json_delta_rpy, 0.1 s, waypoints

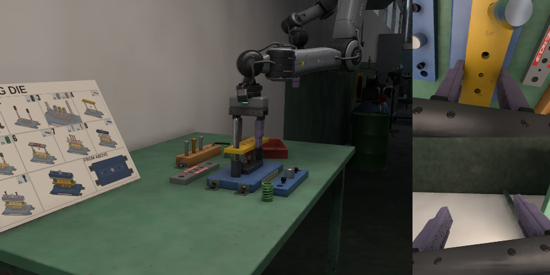R 245 -307 1067, 0 0 -100, 0 100 0, 94. L 319 544 953, 0 0 -100, 98 -21 0, 50. Base. Camera 139 1605 1160, 27 -95 -18, -96 -27 0

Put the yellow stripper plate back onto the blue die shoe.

{"right": {"position": {"x": 0.3, "y": 0.6, "z": -0.1}}, "left": {"position": {"x": 0.4, "y": 1.3, "z": -19.4}, "rotation": {"roll": 0.2, "pitch": 0.1, "yaw": 0.1}, "grip": 0.42}, "base": {"forward": 0.5, "left": -0.6, "turn_left": 0.0}}
